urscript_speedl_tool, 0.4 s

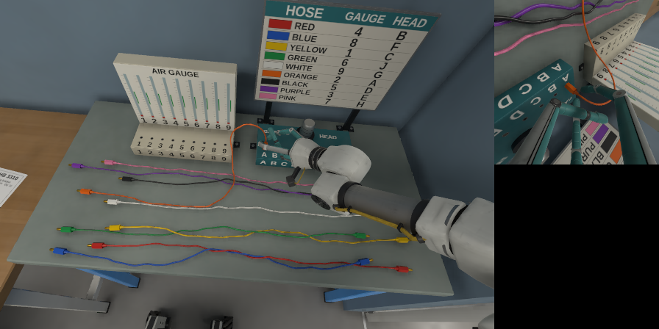R 100 613 472, -50 58 64, -36 -82 45, 45, tips 0 53 154, 14 8 199, -14 8 199. Base. Camera 692, 5 84 54, 100 -6 0

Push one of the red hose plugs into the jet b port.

speedl(in_tool([0.001, 0.013, -0.024, 0.00, 0.00, 0.00]), a=5)
rq_move(192)
set_thumb([0.000, 0.000, 0.000])
set_index([0.000, 0.000, 0.000])
set_middle([0.000, 0.000, 0.000])
set_base([0.000, 0.000, 0.000])
